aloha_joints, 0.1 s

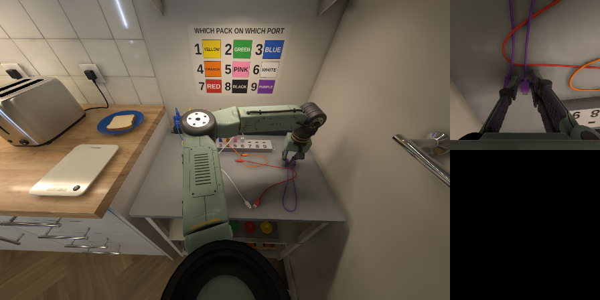R joints -18 99 90 99 -94 -87 -71, 687 -278 20, 9 -1 -100, 18 98 0, 24. Torso joints 597. Base. Head 1 45. Camera 238 1 529, 71 1 -70, 1 -100 0
[-0.313, 1.726, 1.577, 1.731, -1.639, -1.512, -1.241, 0.20, 0.597, 0.000, 0.000, 0.000, 0.010, 0.778]

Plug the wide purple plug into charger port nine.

[-0.313, 1.725, 1.579, 1.731, -1.637, -1.511, -1.242, 0.00, 0.597, 0.000, 0.000, 0.000, 0.008, 0.778]
